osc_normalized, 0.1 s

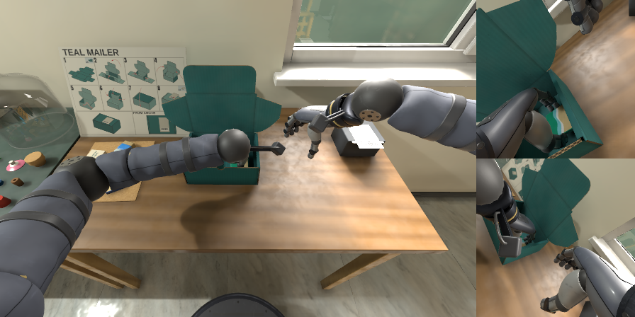R 518 -166 919, 4 2 -100, 87 49 4, 76, tips 15 1 124, 21 92 126, 4 92 125, -13 92 122, -28 94 108. L 541 -7 804, 4 0 -100, -100 2 -4, 53, tips 14 -13 124, 23 -80 125, 6 -80 125, -10 -43 56, -22 -42 51. Base. Head 0 49. Camera 129 0 1300, 66 0 -75, 0 -100 0

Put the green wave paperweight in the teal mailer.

[0.000, 0.000, 0.000, 0.000, 0.000, 0.000, -0.57, 0.000, 0.000, 0.000, 0.000, 0.000, 0.000, 0.000, 0.000, 0.000, 0.000, 0.000, 0.000, 0.000, 0.000, 0.000, 0.003, 0.001, -0.012, 0.000, 0.000, 0.000, 0.21, 0.000, 0.000, 0.000, 0.000, 0.000, 0.000, 0.000, 0.000, 0.000, 0.000, 0.000, 0.000, 0.000, 0.000, 0.000, 0.000, 0.000, 0.000, 0.000, 0.000]
